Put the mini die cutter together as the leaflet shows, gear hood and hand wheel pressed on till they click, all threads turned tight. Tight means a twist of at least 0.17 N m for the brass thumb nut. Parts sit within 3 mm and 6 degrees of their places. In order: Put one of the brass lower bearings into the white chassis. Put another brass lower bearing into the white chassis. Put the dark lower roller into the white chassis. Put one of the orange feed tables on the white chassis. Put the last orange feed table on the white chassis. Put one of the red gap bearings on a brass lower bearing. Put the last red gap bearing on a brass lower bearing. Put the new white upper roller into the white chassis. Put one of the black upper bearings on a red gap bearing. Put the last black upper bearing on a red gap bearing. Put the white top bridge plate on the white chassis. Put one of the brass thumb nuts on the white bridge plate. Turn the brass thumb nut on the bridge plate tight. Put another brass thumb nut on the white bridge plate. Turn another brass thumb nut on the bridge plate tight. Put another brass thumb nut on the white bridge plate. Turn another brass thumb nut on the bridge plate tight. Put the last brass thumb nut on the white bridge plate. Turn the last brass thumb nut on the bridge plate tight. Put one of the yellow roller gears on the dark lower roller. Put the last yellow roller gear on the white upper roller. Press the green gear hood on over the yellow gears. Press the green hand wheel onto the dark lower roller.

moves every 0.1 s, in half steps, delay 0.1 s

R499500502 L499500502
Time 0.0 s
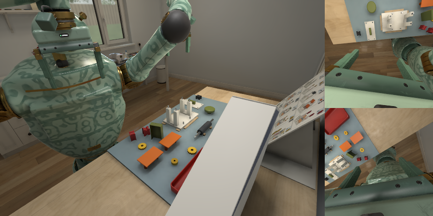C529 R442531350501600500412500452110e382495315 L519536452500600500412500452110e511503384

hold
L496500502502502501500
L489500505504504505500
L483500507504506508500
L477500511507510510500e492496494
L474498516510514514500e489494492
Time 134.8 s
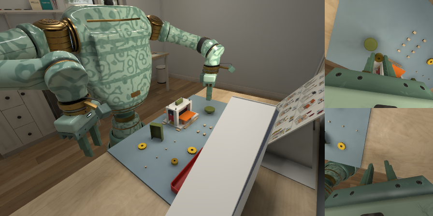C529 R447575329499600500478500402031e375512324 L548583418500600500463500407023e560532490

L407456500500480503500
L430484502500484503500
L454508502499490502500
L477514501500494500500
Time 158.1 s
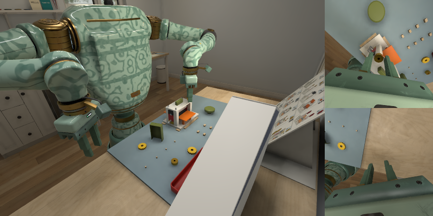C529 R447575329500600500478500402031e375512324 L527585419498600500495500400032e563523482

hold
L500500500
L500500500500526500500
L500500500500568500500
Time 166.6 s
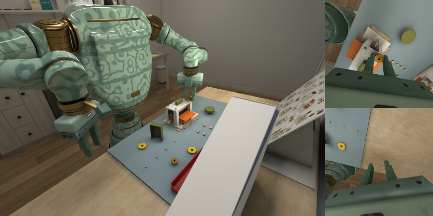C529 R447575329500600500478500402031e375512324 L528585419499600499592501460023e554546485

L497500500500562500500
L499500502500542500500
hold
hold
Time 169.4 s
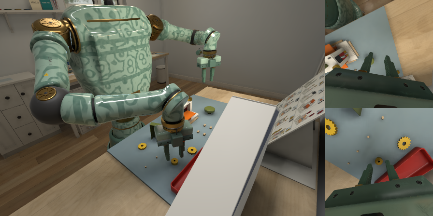C529 R504603343500600499597500523037e433539331 L558575452500600499598500521034e552524524

R499530502
R499518502
hold
hold
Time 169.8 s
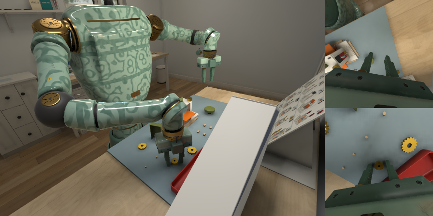C529 R504609343501600500597499523037e433542333 L558575452500600499598500521034e552524524

R500498500500500500463
hold
hold
hold
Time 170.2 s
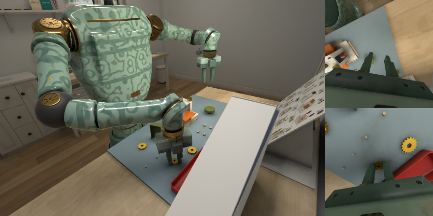C529 R504609343501600500597499524023e433542333 L558575452500600499598500521034e552524524

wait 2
R499474502500498500500
R499450509500490500500
R498440533500466500500
R497446559500442500500
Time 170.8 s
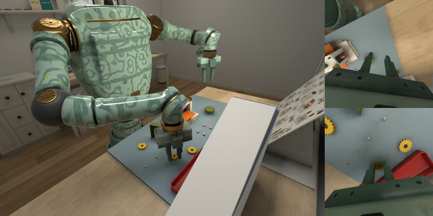C529 R504602345501600500596499529023e433540332 L558575452500600499598500521034e552524524

R497452576500426500500
R496458581500418500500
R495460583500416500500
R495462583500416500500
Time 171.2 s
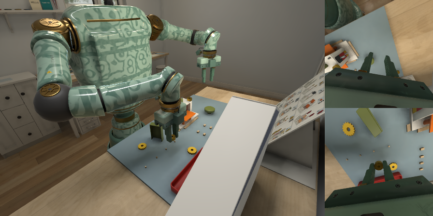C529 R503593360501600500567499574023e436537331 L558575452500600499598500521034e552524524

R497462584500416500500
R497460584500416500500
R495460583500418503500
R495462583499418502500
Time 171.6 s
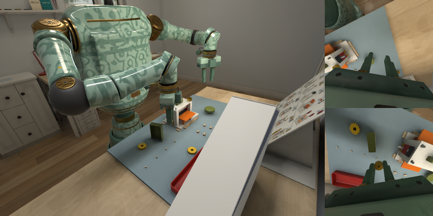C529 R503585378500600500512500599023e443535334 L558575452500600499598500521034e552524524

R495462583500418500500
R496460581500418500500
R496462578500420500500e548494539
R498470572500426500500
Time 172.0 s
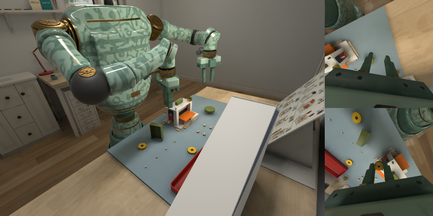C529 R502578392499600500461500592023e454531340 L558575452500600499598500521034e552524524

R498494555502446501500
R499516532500468500500
R498518513501486498500
hold
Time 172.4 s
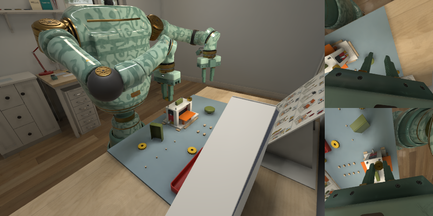C529 R502576404499600499427500569023e460533348 L558575452500600499598500521034e552524524

hold
hold
R502514501
R502526501497500500500
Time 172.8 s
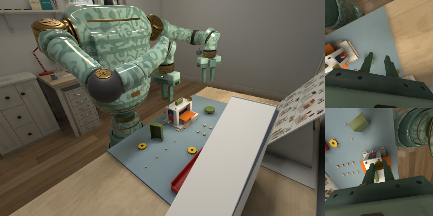C529 R502577405500600500426500567023e460535348 L558575452500600499598500521034e552524524

R500528500
R500522500
R500518500
R500514500
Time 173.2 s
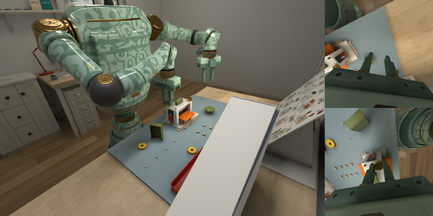C529 R502583405499600498426500567023e459538349 L558575452500600499598500521034e552524524

hold
R498502499
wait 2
R498502499498544499500e501494498
R498502499498586499500
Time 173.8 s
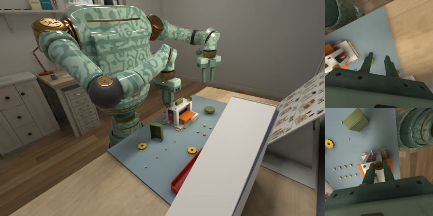C529 R502584405499600499426500567023e458540350 L558575452500600499598500521034e552524524

R498502499498606499500
R498502499498608499500e509476491
R497502500498610499500
R497502500498610499500
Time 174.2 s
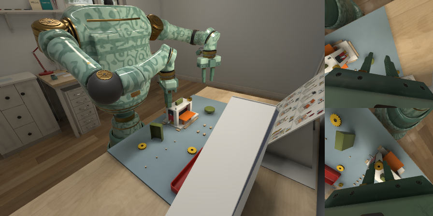C529 R502584405499600499484501599023e459535348 L557575452500600499598500521034e552524524

R497502500498608499500
R499502502500608500500e508476496
R499502502500608500500
R499502502500608500500
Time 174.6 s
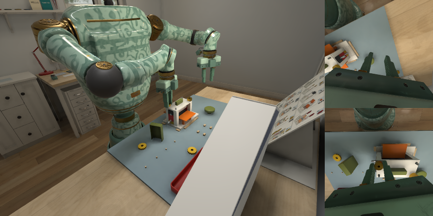C529 R502584404500600499558501581023e461530346 L558575452500600499598500521034e552524524

R499502502500608500500e507476500
R499502502498610499500
R498502503498608499500
R498502503500608500500
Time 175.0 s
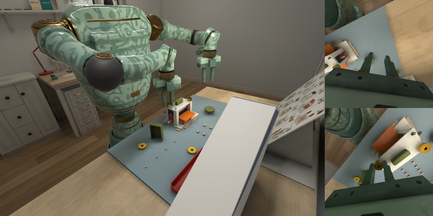C529 R502584404500600498598500517023e462524346 L557575452501600499598500521034e552524524

R498502503500608500500e507480500 L500500500
R499502502500608500500
R499502502500608500500
R499502502498608499500
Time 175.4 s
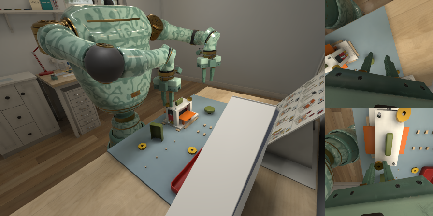C529 R502584404500600498583499444023e464518346 L557575451500600499598500521034e552525524

R499502502498608499500e507478505
R499502502498608499500
R499504502498608499500
R499504502498610499500
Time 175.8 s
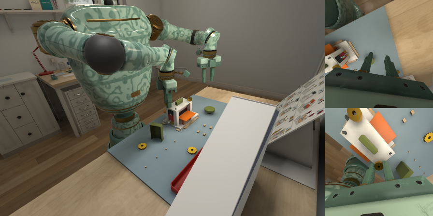C529 R502584404499600498520498402023e465513346 L557575452500600499598500521034e552524524

R499504502498610499500
R499504502498608499500
R499504502498608499500e507478507
R499504502498600499500
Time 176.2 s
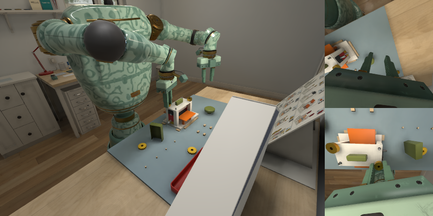C529 R502584404499600498445498416023e467506347 L557575452500600499598500521034e552524524

R497504500498564499500
R497504500500526500500
hold
hold
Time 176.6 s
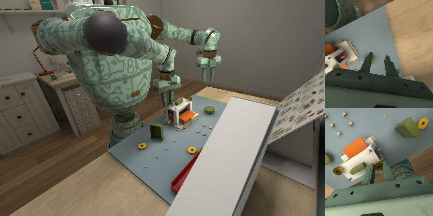C529 R502584405500600498413499451023e468503348 L558575452500600499598500521034e552524524

R497504500499500502510
R497504500499500502509
R499500502500492500500
R500498500500454500500
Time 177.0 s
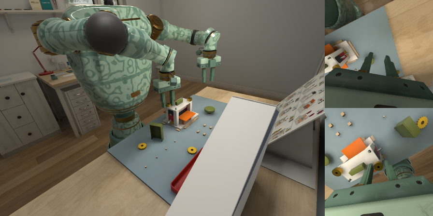C529 R502585404499600498412498452033e468503349 L558575452500600499598500521034e552524524

R500498500502414501500
R500500500502394501500
R500500500502390501500e491536491
R500498500502388501500
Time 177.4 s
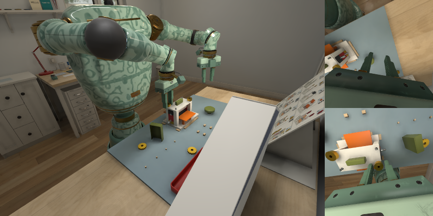C529 R502585404499600498447498415032e467507347 L558575452500600499598500521034e552524524

R500498500500388500500
R500500500500388500500
R499500502502388501500
R500500500502388501500e492532497
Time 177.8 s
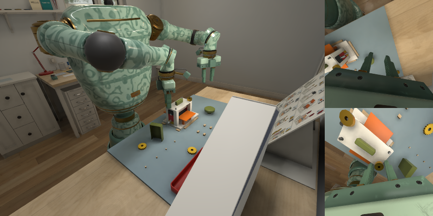C529 R502584405499600498525498403032e465513346 L558575452500600499598500521034e552524524

R498500499500388500500
R499500502500390500500
R499498502500390500500e493530500
R500498500500388500500
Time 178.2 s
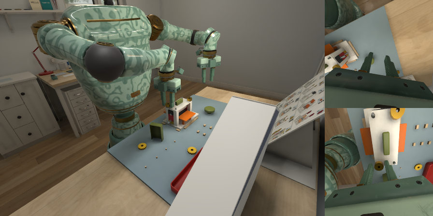C529 R502585404499600498587500450032e464519346 L558575451500600499598500521034e552524524

R500500500500388500500
R500500500502388501500
R500500500502388501500e490530503
R498500499500390500500
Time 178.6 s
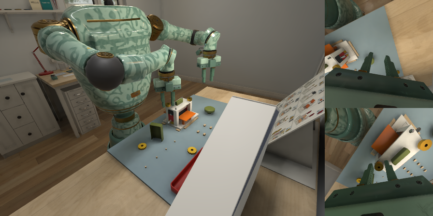C529 R502584405499600498596501529032e462525346 L558575452500600499598500521034e552525524

R500500500500390500500
R500498500500388500500e493530507
R499498502500388500500
R499500502500388500500
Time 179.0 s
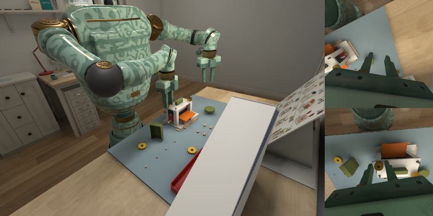C529 R502585404499600498555502584032e461531347 L557575452500600499598500521034e552524524

R500500500500388500500
R500500500502388501500e491530509
R498500499502388501500
R498500499500390500500
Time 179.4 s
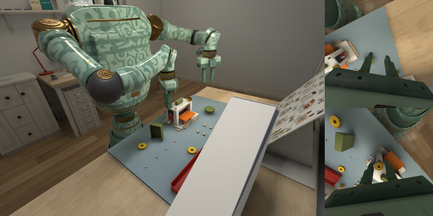C529 R502584405499600498468501595032e459536348 L558575452500600499598500521034e552524524

R500498500500396500500e492528511
R499498502500432500500
R497500500
R498500499
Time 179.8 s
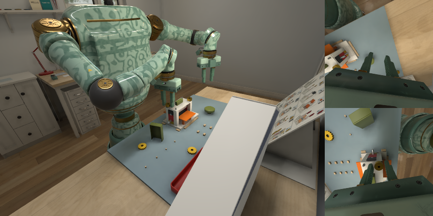C529 R502584405499600498415500553032e458542351 L558575452500600499598500521034e552525524

hold
R500500500501500498468
hold
hold
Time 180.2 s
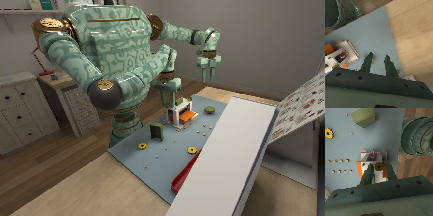C529 R502585404500600499414500551032e457542350 L558575452500600499598500521034e552524524

hold
R500498500500508500500
R500498500500544500500
R500498500500584500500
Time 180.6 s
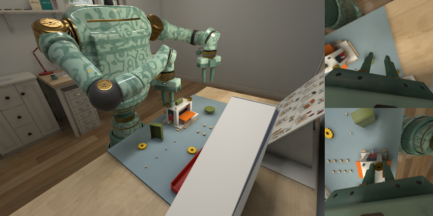C529 R502585404500600499415500553023e457542350 L558575452500600499598500521034e552524524

R500498500500604500500e507474490
R500498500500608500500
R500498500500608500500
R500500500500608500500e509474491
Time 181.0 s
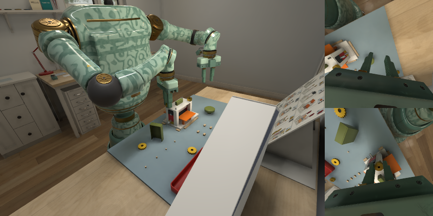C529 R502585404500600499466501594023e459537348 L557575452500600499598500521034e552524524

R500500500500608500500
R498500499498608499500
R498500499498608499500e506476495
R498500499500608500500
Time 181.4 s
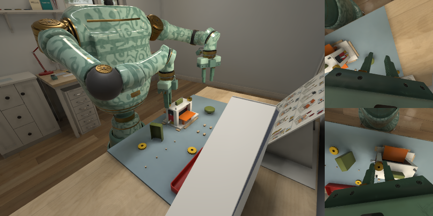C529 R502585405500600499542501591023e460531346 L557575452500600499598500521034e552525524

R498500499500608500500
R498500499500608500500
R498500499500608500500e507478497
R498500499500608500500
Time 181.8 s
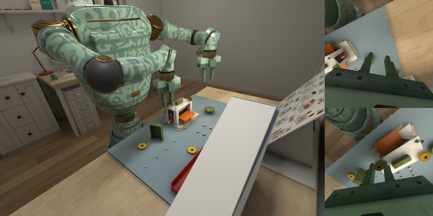C529 R502585405500600499594500535023e462526346 L558575452500600499598500521034e552524524

R497500500500608500500
R497500500498608499500
R497500500498608499500e507476500
R497500500500608500500
